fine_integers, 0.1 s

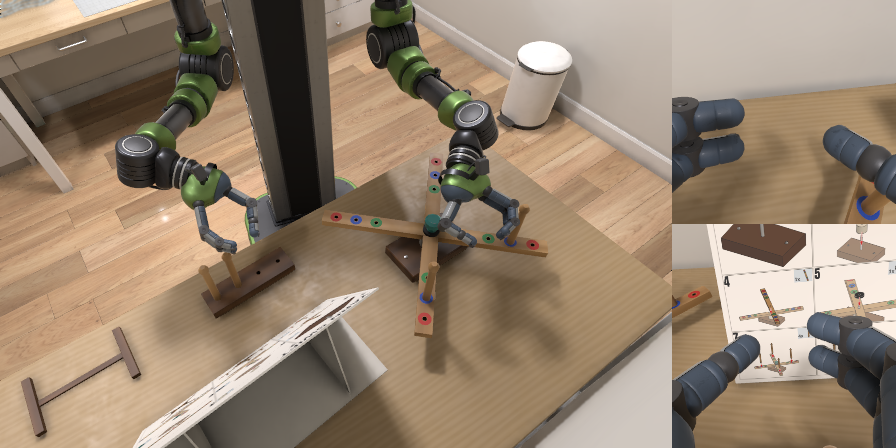R 528 -237 220, 88 32 -35, 34 -94 0, 30, tips 0 -24 146, 12 23 147, -12 23 147. L 686 173 208, 95 -3 -31, -3 -100 0, 44, tips 0 31 129, 12 -30 131, -12 -30 131. Base. Camera 1039 -211 874, -58 17 -80, 33 94 -4
52805,-23716,21953,-23962,-4174,-16571,2978,0,-2401,14561,1151,2282,14675,-1152,2291,14679,68635,17328,20787,25308,-348,18356,4379,0,3092,12913,1151,-2994,13070,-1151,-3000,13065,0,0,0

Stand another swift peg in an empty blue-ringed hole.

47700,-26679,19050,-22935,-2974,-18735,3053,0,-2463,14616,1151,2322,14686,-1152,2330,14690,71022,22724,22152,26253,-1840,15776,4392,0,3097,12906,1151,-3005,13061,-1152,-3030,13054,-1,-6,3
